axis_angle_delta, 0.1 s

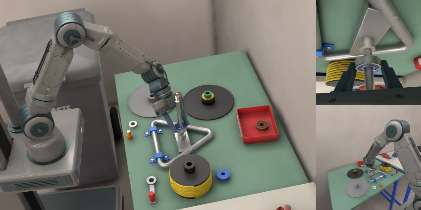R 578 -22 79, 35 -57 -74, 85 52 0, 45. Camera 591 -1305 1379, -5 73 -68, 99 -5 -12

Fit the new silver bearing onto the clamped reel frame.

position: -0.1 0.1 -1.8; rotation: 0.85 0.52 -0.01 0.3; gripper: 3.5
